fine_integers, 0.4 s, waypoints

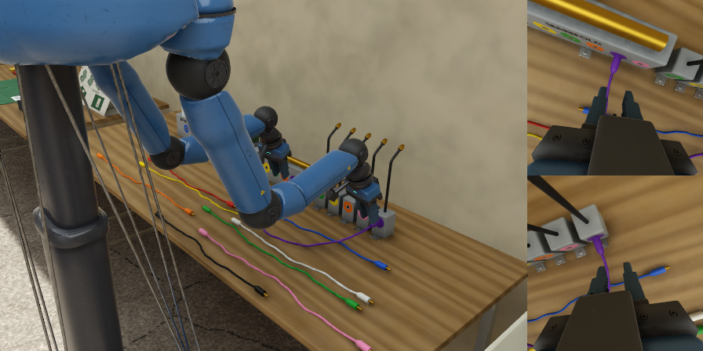R 619 -218 108, 36 -6 -93, -16 -99 0, 28. L 617 152 109, 35 6 -93, 17 -99 0, 28. Base. Camera -419 -984 822, 58 69 -43, 76 -64 0
61938,-21817,10777,30499,-2510,5754,2772,61731,15217,10861,-30485,-2533,-5665,2771,0,0,0

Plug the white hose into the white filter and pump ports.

52503,-27613,12066,27991,-9584,5748,2772,51739,11098,12138,-28076,-9137,-5775,2771,-3,0,1
